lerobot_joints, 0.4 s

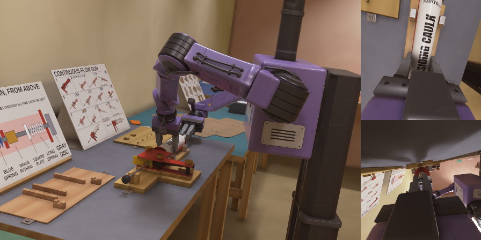R joints 108 103 39 87 8 -97 87, 336 -434 44, 18 92 -35, -98 19 0, 12. L joints 107 -12 58 84 -44 -42 -13, 379 -209 52, -8 -40 -91, -98 19 0, 48. Torso joints 769. Base. Camera 228 1367 492, 7 -98 -21, -99 -10 12
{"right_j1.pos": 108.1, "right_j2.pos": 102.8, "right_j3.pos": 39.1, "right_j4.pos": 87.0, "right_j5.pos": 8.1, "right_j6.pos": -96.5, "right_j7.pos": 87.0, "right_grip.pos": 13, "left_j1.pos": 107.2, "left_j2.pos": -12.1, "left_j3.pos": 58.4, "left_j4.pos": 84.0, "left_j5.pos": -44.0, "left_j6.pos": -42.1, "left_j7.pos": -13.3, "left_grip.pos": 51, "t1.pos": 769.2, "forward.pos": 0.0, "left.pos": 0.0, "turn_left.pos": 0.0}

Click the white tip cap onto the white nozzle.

{"right_j1.pos": 108.2, "right_j2.pos": 102.5, "right_j3.pos": 38.7, "right_j4.pos": 89.1, "right_j5.pos": 7.6, "right_j6.pos": -94.4, "right_j7.pos": 86.5, "right_grip.pos": 0, "left_j1.pos": 106.5, "left_j2.pos": -14.2, "left_j3.pos": 58.7, "left_j4.pos": 81.6, "left_j5.pos": -43.6, "left_j6.pos": -42.2, "left_j7.pos": -13.1, "left_grip.pos": 41, "t1.pos": 769.2, "forward.pos": 0.1, "left.pos": 0.0, "turn_left.pos": 0.0}
